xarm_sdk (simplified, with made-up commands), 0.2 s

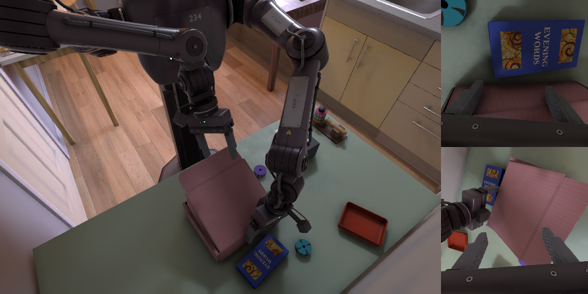R 444 -30 253, 45 7 -89, -69 -61 -40, 79. L 614 26 50, 5 -27 -96, 18 -94 28, 90. Base. Camera 847 -184 805, -59 23 -77, 40 92 -3
right.set_servo_cartesian([444.0, -29.6, 253.2, -156.0, -12.9, -53.9])
right.set_gripper_position(613)
left.set_servo_cartesian([614.4, 26.0, 49.7, 163.9, -0.1, 10.9])
left.set_gripper_position(694)
base.move(0.0, 0.0, 0.0)

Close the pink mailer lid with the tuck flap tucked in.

right.set_servo_cartesian([437.7, -35.8, 233.4, -164.9, -7.6, -61.1])
right.set_gripper_position(829)
left.set_servo_cartesian([614.3, 26.0, 49.6, 163.8, 0.0, 10.8])
left.set_gripper_position(698)
